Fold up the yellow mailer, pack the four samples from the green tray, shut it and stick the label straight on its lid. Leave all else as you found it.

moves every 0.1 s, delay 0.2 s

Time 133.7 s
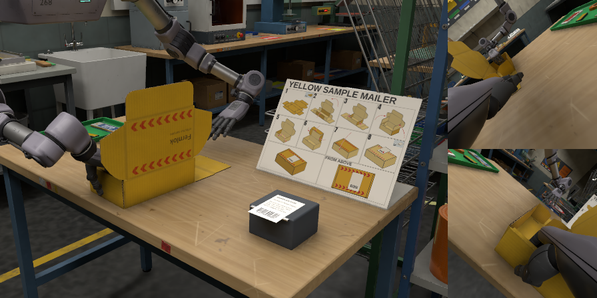C519 R419629536500600501559499581003t516538624i521557625m505555624r489553621l471552609e340574552 L503627639493600493569510571030t556396575i530357597m505346602r480355598l456378585e461550682

R499493498509500491500 L501524498
R499492499509500491500t502529486m500490495 L500518499
R498493499509500492500 L500511499
R499496499506500495500 L499506499501501500500
Rt501528486i498480491
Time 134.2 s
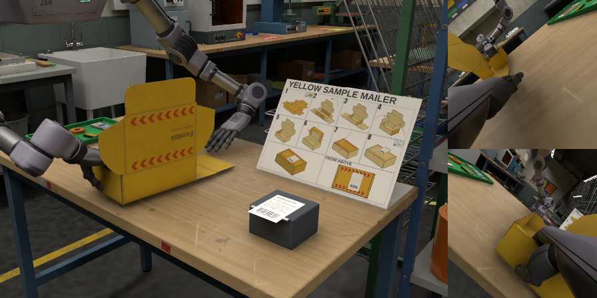C519 R419625536515598515557479579003t516539623i521558626m505556625r489554621l471553609e335573548 L505638639493600493570510571030t556396575i530357597m505346602r480355598l456378585e463554673

hold
hold
R500500500500500499500
hold
L496500495
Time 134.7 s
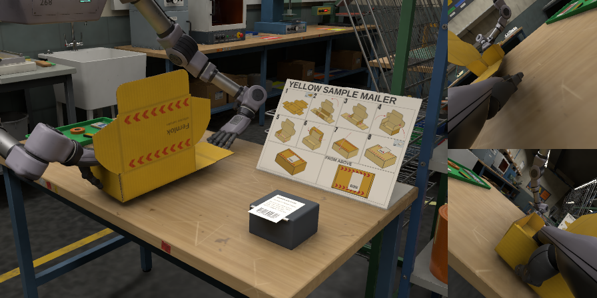C519 R419624536519596520556473578003t516539623i521558626m505556625r489554621l471553609e335573547 L504639639493600494571509570030t556396575i530357597m505346602r480355598l456378585e464554672

L489500485
L482500478
L480500476
R500501501498500502500 L485500481
R501503502494500506500 L493500491
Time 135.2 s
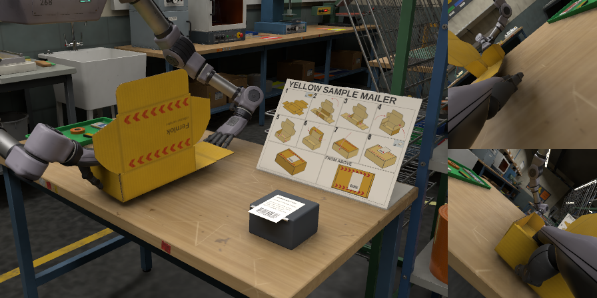C519 R419624536519596520556473578003t516539623i521558626m505556625r489554621l471553609e334573547 L500639634493600494571509570030t556396575i530357597m505346602r480355598l456378585e460556673

R503505503491500509500
R503506502490500509500 Lm500499499
R502506502489500510500 L498498493
R501506501489500510500 L493495481
R502506501489500510500 L490492473m500500499
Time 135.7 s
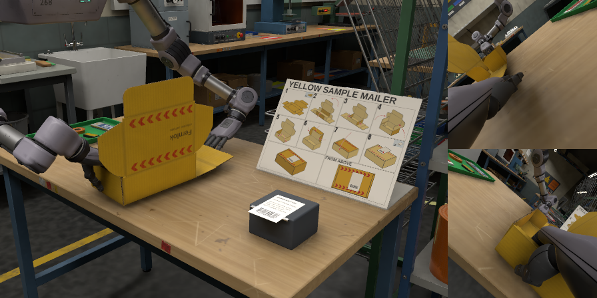C519 R419626536508599508558488580003t515539623i521558626m505556625r489554621l471553609e337573550 L496639629493600494571509570030t556396575i530357597m505346602r480355598l456378585e457557673

R502506501490500510500i499482492r500497499 L489490470r500499499
R502504502492500508500 L490488471r500500499
R500502501 L489486472m500499498
Rt502531485i499485494m500492496r500499500 L488485473
L487485473m500497496
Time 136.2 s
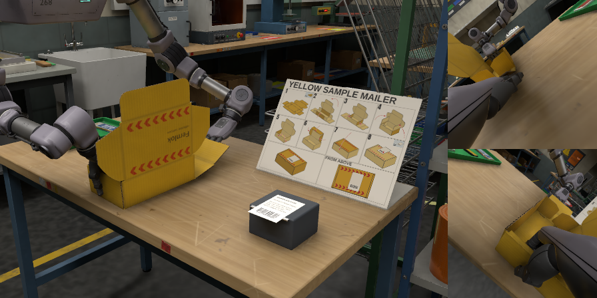C519 R419629536490599491559513580004t515536624i521556625m505554624r489552620l471552609e344574557 L491635616493600494571509570029t556396575i530357597m505348605r480355597l456378585e453560671

L486486474r500500501
L483487475
R500502500499500501500 L485483481501500499500r500499500
L493472491503500496500m500496495r500499498
R500502501 L499464498505500495500r500501500
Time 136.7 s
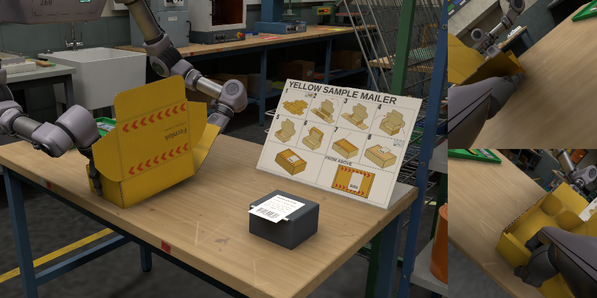C519 R419629536490599490559514580004t515536624i521556625m505554624r489551621l471552609e344574557 L484628602493600494571509570027t556396575i530358598m505350607r480356599l456378585e449563668

L501459501505500495500m500493490r500498497
L501461501505500495500m500492489r500501500
L501462501506500495500m500492489r500497495
L496471496505500496500m500494491
L488486488m500495491
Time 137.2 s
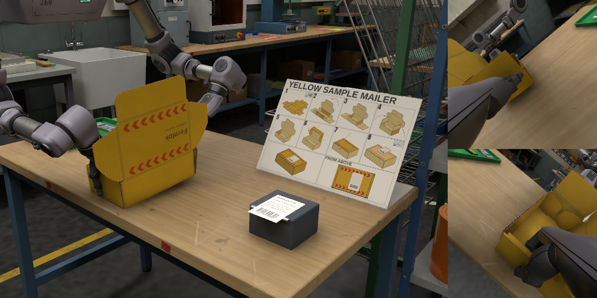C519 R420629536490599490559514580004t515536624i521556625m505554624r489552621l471552609e344574557 L483608601504600504571494571028t556396575i530357597m505350606r480359603l456378585e452559674

L482500482
L482507481m500497493
L484511483m500498495
L486513486m500497495
L489511490m500498497
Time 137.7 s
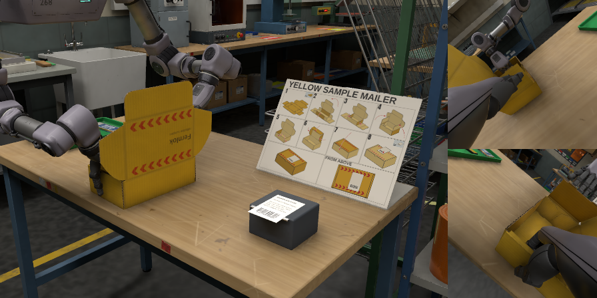C519 R420629536489599489559515580004t515536624i521556625m505554624r489552621l471552609e345574558 L476604594507599507570490570029t556396575i530357597m505347599r480358602l456378585e446565667

L495506495
Lm500499500
hold
Lm500499501
Rt503532485m500493497 Lt503502501i500502502m500501503r500499498
